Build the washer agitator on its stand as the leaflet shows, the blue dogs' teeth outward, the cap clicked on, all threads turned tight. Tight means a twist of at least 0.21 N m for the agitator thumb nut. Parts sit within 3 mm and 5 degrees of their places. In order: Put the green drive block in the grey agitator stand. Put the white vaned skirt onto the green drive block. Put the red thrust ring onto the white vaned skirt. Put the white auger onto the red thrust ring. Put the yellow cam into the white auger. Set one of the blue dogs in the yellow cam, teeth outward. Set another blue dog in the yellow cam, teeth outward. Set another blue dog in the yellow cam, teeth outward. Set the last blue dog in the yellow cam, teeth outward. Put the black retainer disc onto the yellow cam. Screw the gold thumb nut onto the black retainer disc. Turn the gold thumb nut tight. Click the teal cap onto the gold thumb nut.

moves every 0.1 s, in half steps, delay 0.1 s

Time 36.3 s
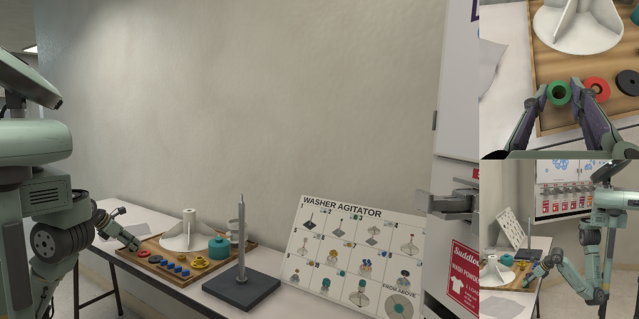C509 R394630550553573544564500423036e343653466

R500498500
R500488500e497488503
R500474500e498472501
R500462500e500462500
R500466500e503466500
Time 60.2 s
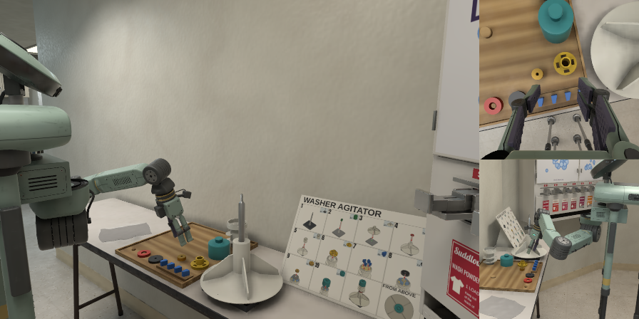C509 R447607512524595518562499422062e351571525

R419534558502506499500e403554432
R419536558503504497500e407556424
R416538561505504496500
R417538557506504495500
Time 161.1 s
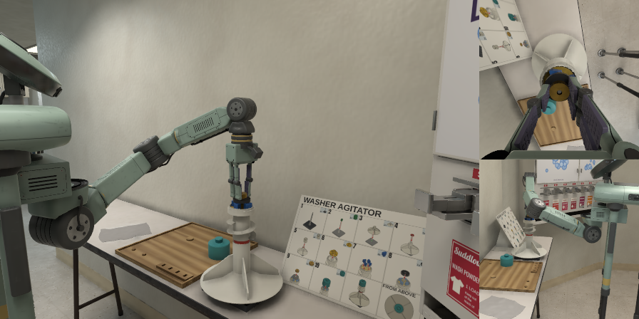C509 R502560484500600500414500450029e426535517

R498500501500612500500e497496500
R498500501500612500500
R498500501500614500500e500500500
R498500501500612500500
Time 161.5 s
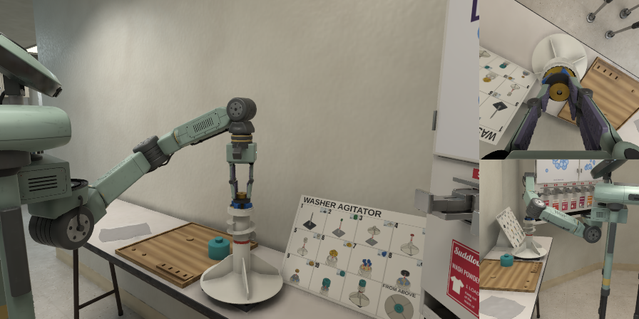C509 R502560484500600500404500528030e426535517

R498500501500612500500e499496498
R498502501501616502500e502500499
R498500501502612499500e496492498
R501500502500616500500e501502502
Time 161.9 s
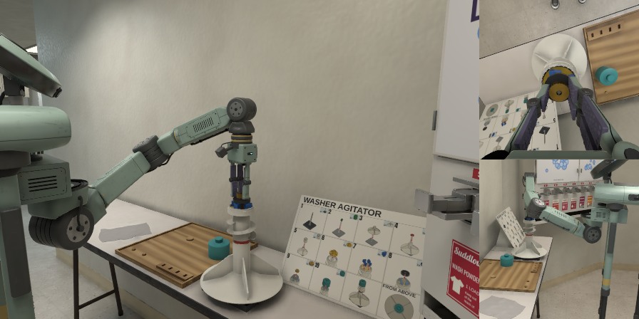C509 R502561484500600500453500588030e426535517

R501500502500614500500
R498500501500586500500
R498502501500542500500
hold
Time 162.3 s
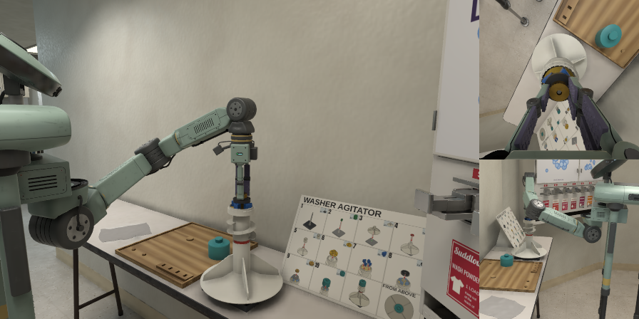C509 R502560484500600500518500598030e427537517

hold
R500502500500502500520
hold
hold
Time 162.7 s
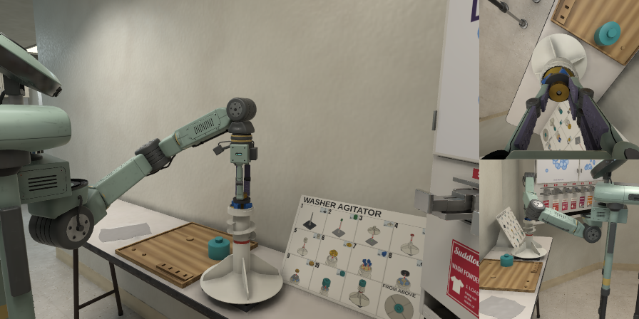C509 R502561484500600500519500598034e427538517

hold
hold
hold
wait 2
R501480507500496500500
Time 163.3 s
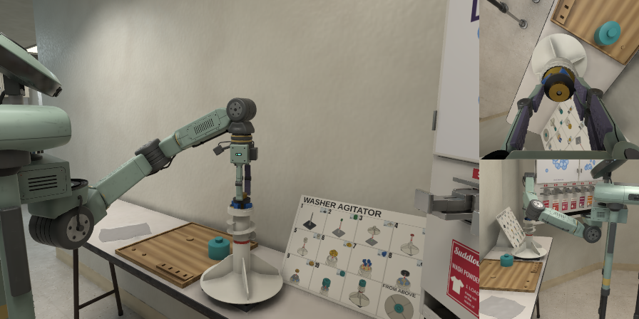C509 R502561484500600500520500598050e427538517

R501464517500488503540
R500466526499470506540
R498482533498450510540e491472489
R496496539496432511540e487474493
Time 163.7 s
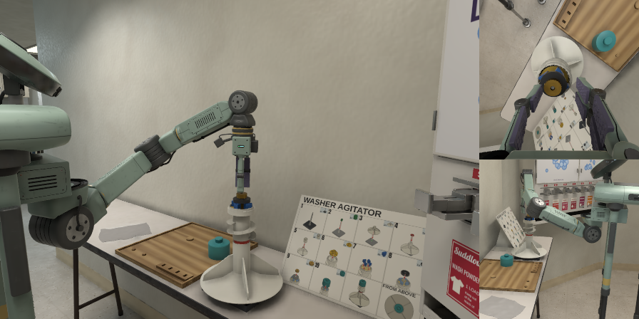C509 R502555488497600499505501600059e427535516

R496502542494424512536e487484497
R494510543493422511500e485494504
R491518543493422511500
R490526544490420510500
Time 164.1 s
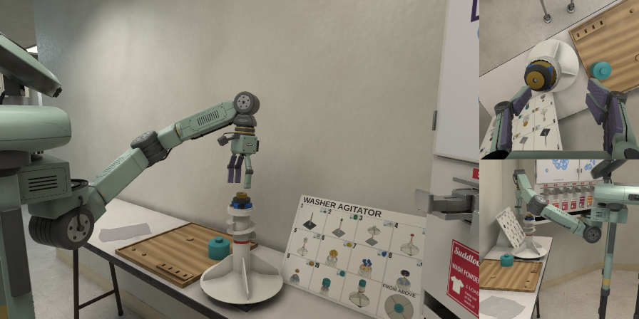C509 R501556497491599491452504588094e425531515

R490534544489422509500
R487542544489422509500
R484550544488420507500
R483558545488420504500e438522532
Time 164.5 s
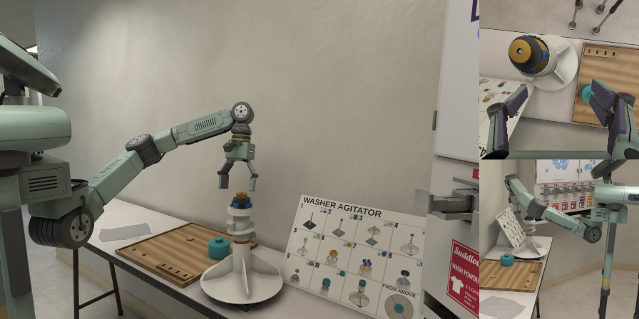C509 R499563505493598480416504553099e418534519

R481566546487420503500e428524532
R478570543486422501500
R478576543486422499500
R480572542486422496500
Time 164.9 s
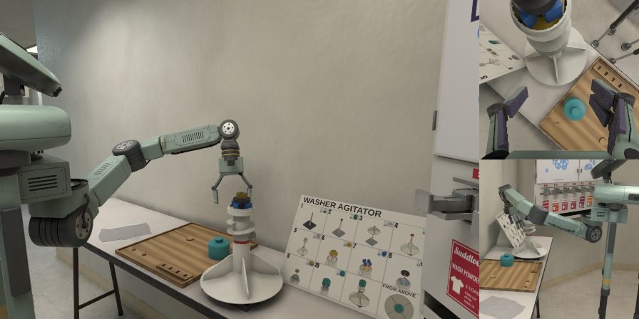C509 R494578515507595469401504490099e404540526

R477568542486422496500
R477564542487420493500
R477560542488420492500e406510499
R479556540490420490500e407500490
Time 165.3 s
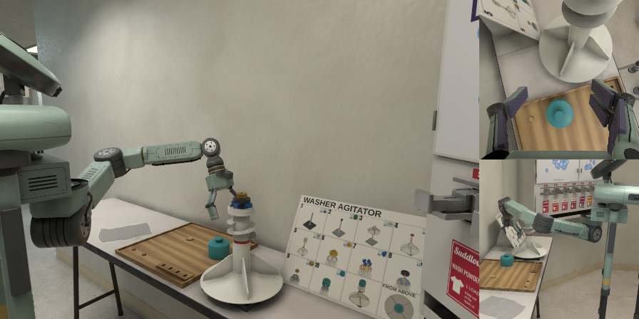C509 R490593524529591470422504437099e385547530

R478552539491420489500e416496486
R476548537491420489500
R476546537493422488500
R479540535493426488500e448476478
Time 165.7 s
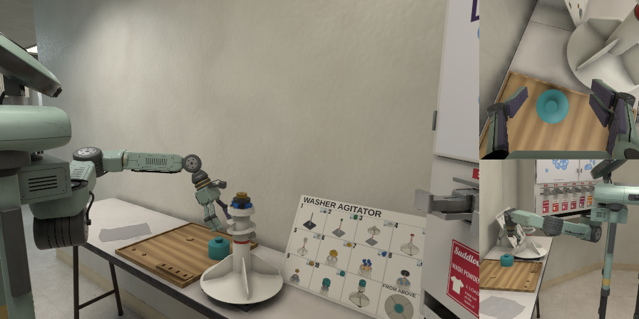C509 R485603532549586487470503405099e367546527

R481534531496432488500e461486483
R483526524495446491500e474500490
R489516514498464494500e482510497
R495508507e490510500
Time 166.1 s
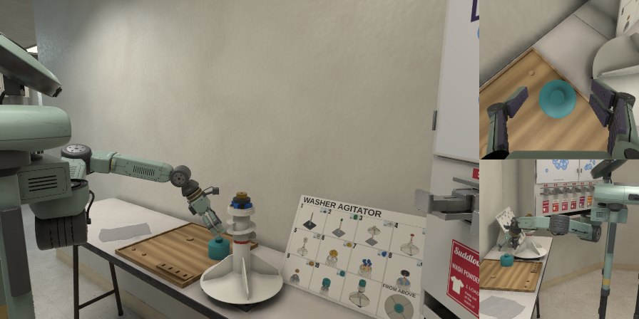C509 R481610538556582508513500401099e359543523

R500502503500494500500e498504501
hold
R500500500500500500500
R500504500
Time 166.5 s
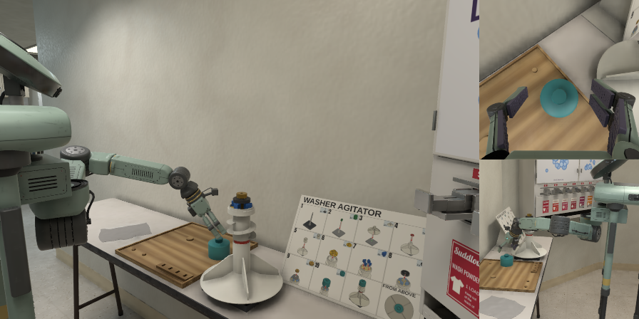C509 R481611538556582510518500402099e358544523

R500520500
R502540499
R502560499
R500570500
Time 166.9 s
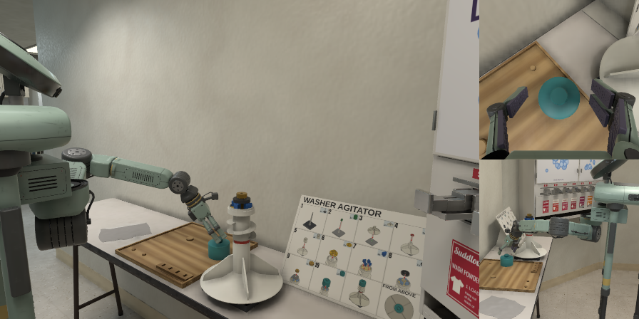C509 R481616538556582510518500402099e358546524

R500562500
R500546500500500500470
R500522500
R498510501
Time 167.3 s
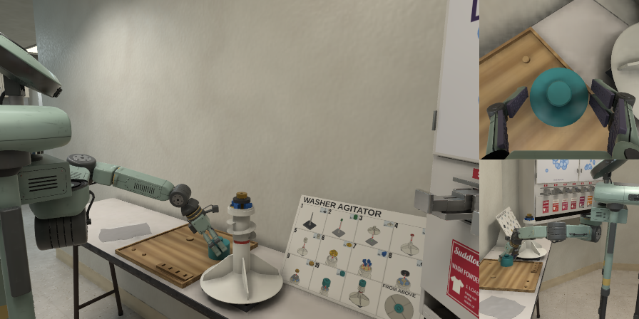C509 R481628538556582510518500402098e360552526

hold
hold
hold
hold
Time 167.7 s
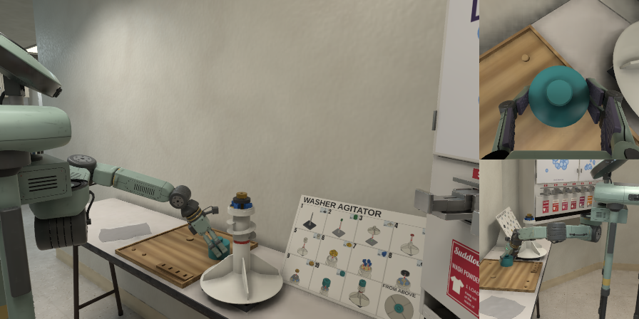C509 R481628538556582510518500402083e360552526

hold
R499478498
R500452497
R507424487
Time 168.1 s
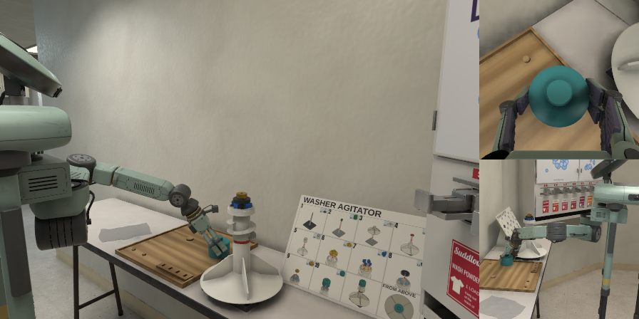C509 R481626538556582510518500402082e359552526

R515410475
R522404464e509466492
R524406463e512484498
R526404459e514498504
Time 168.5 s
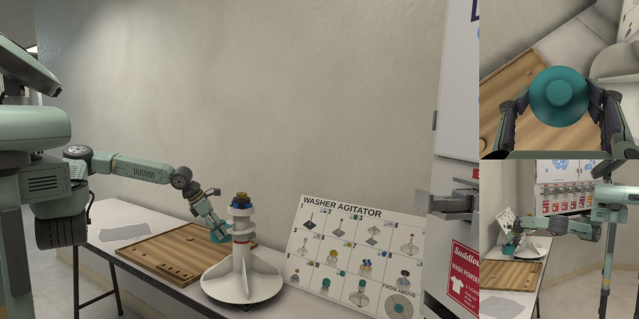C509 R484607533556582510518500402082e360543524

R524404457e519496505
R523406458e524484501
R524406460e531492506
R524406457e536492507
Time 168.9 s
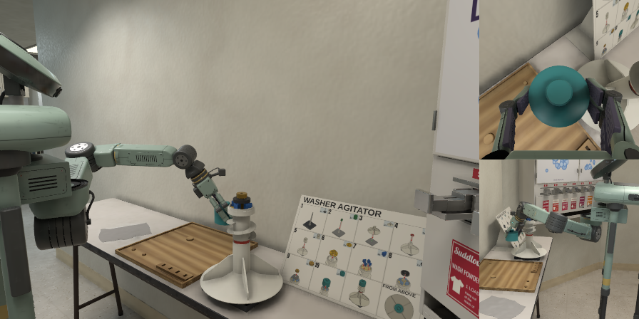C509 R489587524556582510518500402082e364541524

R525404454e543494509
R523408453e547484503
R525408451e553490505
R522410448e555482501
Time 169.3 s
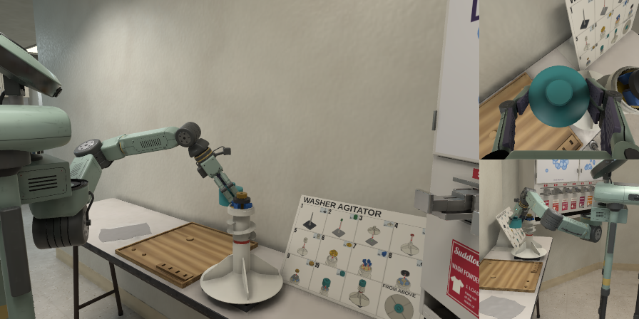C509 R494567514556582510518500402082e372539526

R520416442e561486502
R520426430e572490500
R522440420e571488496
R522462413e572490493
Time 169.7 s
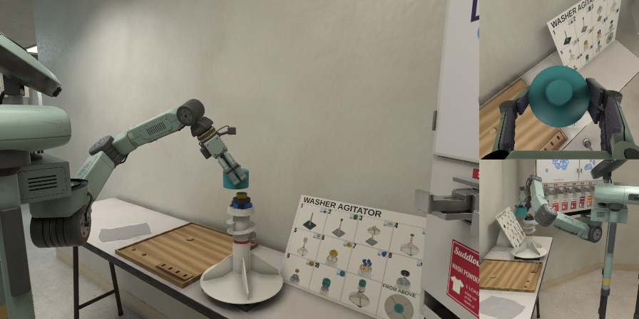C509 R498550501556582510518500402082e385537526

R520482411e572496493
R514506435e547500495
R508518460
R503514482
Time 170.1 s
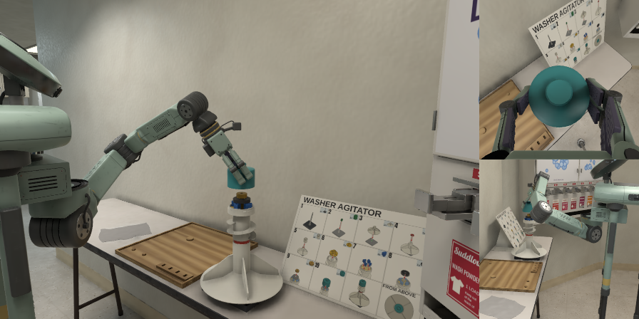C509 R502548485556582511518500402082e399535525

hold
hold
hold
R498516501
R498534501
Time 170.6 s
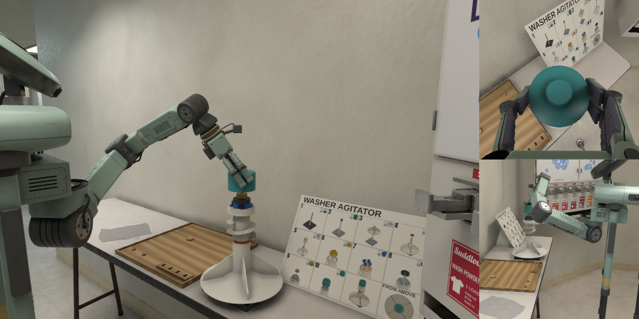C509 R502549484556582510518500402082e399535525

R498550501
R498552501
R498542501
R499530498
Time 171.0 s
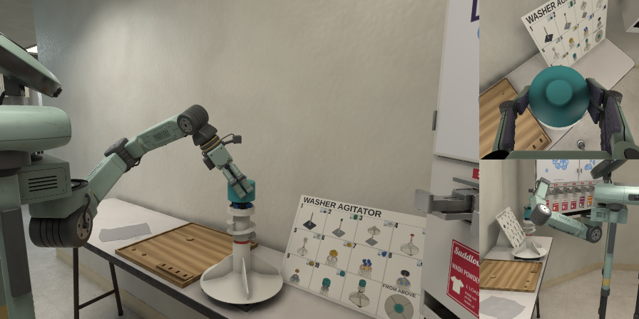C509 R502558484556582510518500402082e398539527

R499520498
R500514500
hold
hold
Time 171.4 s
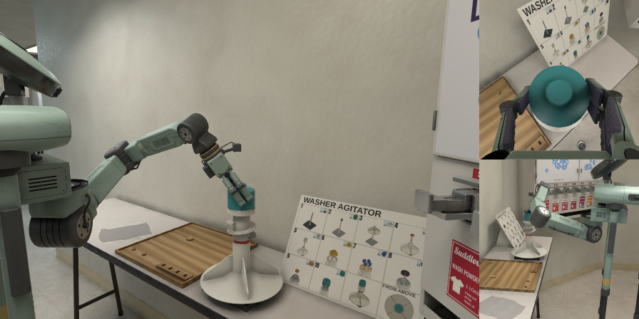C509 R502563484556582510518500402082e397541528

R500502500
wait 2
R500510500
R500518500
R500524500
R500530500
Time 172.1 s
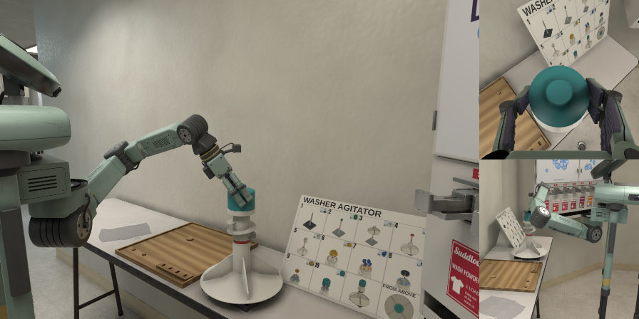C509 R502563484557581510518500402082e397541528

R498530501
hold
hold
hold
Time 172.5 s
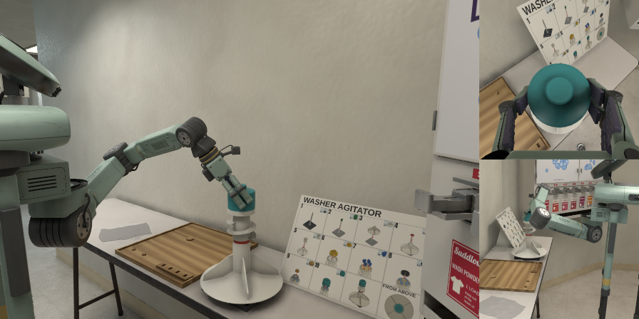C509 R502565484558581510518499402083e396543528

R501508502
R501498502
hold
R500496500
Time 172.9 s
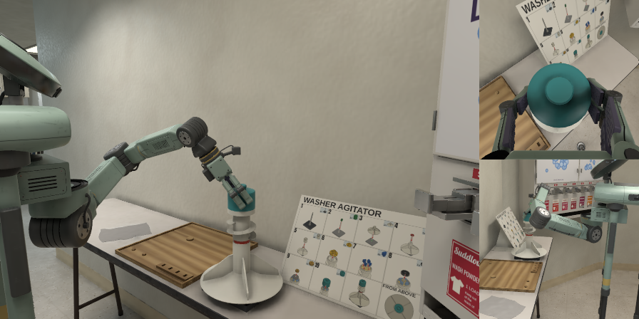C509 R502565484557582510518499402082e397542528

hold
hold
R500496500500500500515
hold
hold
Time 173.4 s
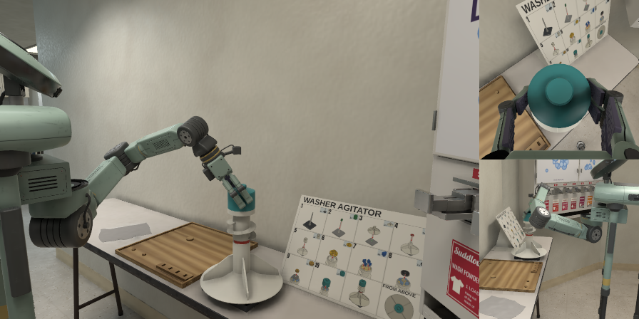C509 R502564484557582510519499402086e397542528

R500502500
hold
hold
R494490499
R483468498
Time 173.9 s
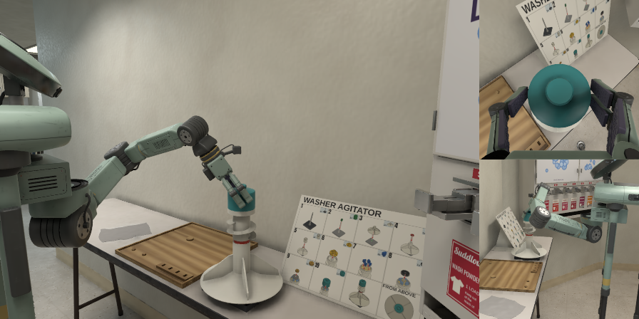C509 R502565484556582510518499402098e397542528

R471444496
R461426493e485474491
R454414491e484472490
R450408492
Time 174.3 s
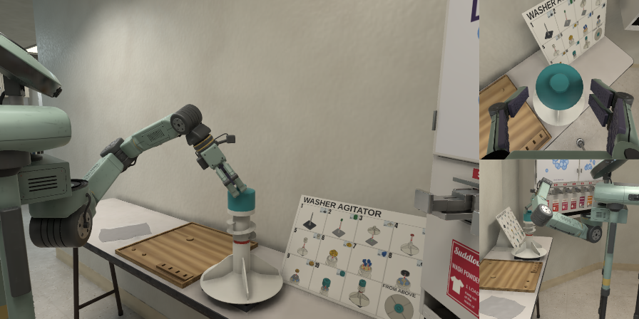C509 R496554483557582510518500402097e394538527

R452416492
R462432492
R478458495
R492482499
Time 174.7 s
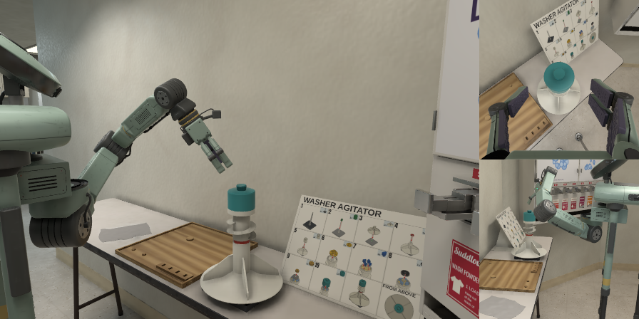C509 R487537481557582510518500402097e390531524

hold
hold
hold
hold
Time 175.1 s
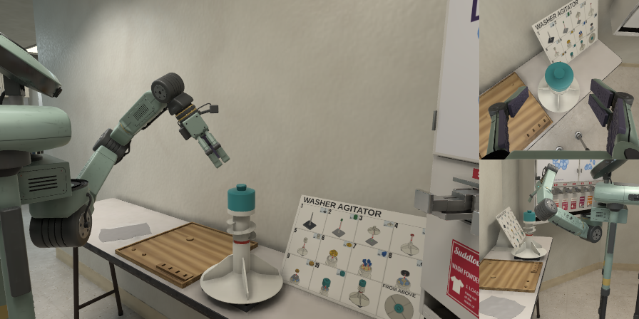C509 R485535481556582510518500402097e390530523

hold
hold
hold
hold
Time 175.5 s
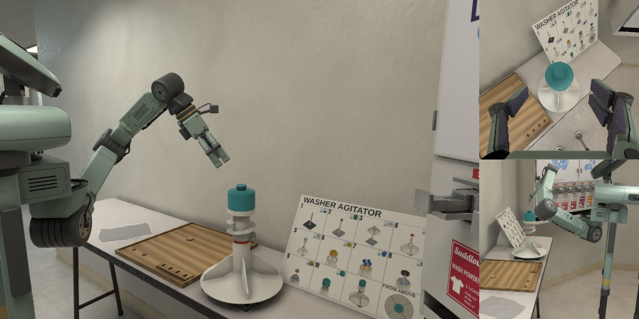C509 R486535481556582510518500402097e390530523

hold
hold
hold
hold
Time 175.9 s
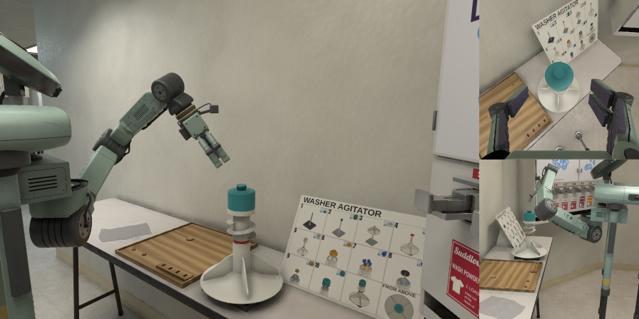C509 R486535481556582510518500402097e390530523

done
